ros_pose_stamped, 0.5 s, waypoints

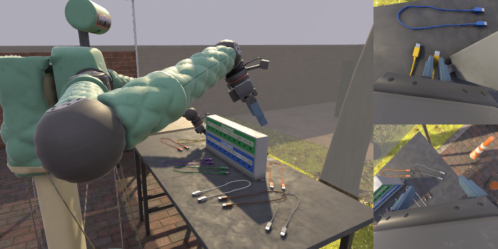R 571 -502 402, 47 -17 -87, -35 -94 0, 110. L 749 313 40, 57 -23 -79, -37 -93 0, 13. Base. Camera 150 -1140 590, 28 92 -28, 96 -29 -2
right_pose: {position: {x: 0.5715, y: -0.5022, z: 0.4018}, orientation: {x: 0.950, y: -0.174, z: 0.254, w: 0.045}}
right_gripper: {position: 0.1100}
left_pose: {position: {x: 0.7492, y: 0.3132, z: 0.0403}, orientation: {x: 0.929, y: -0.178, z: 0.318, w: 0.063}}
left_gripper: {position: 0.0128}
base: {forward: 0.0000, left: 0.0000, turn_left: 0.000}

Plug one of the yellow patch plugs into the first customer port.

right_pose: {position: {x: 0.5702, y: -0.5020, z: 0.4025}, orientation: {x: 0.950, y: -0.174, z: 0.254, w: 0.045}}
left_pose: {position: {x: 0.6435, y: 0.2774, z: 0.1086}, orientation: {x: 0.942, y: -0.082, z: 0.325, w: 0.029}}
left_gripper: {position: 0.0001}
base: {forward: 0.0001, left: -0.0001, turn_left: 0.000}
